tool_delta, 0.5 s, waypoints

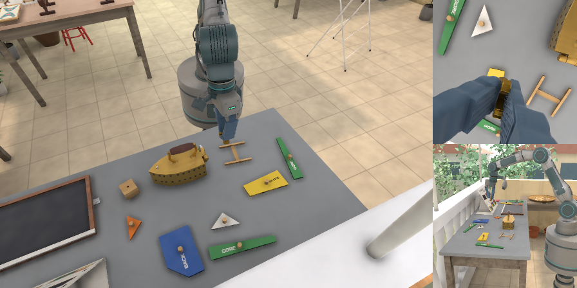R 5 502 479, 4 99 -10, -36 11 93, 7. Base. Camera 793, -3 75 66, 100 4 0

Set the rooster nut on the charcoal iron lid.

R674610537489498475493 B500500500
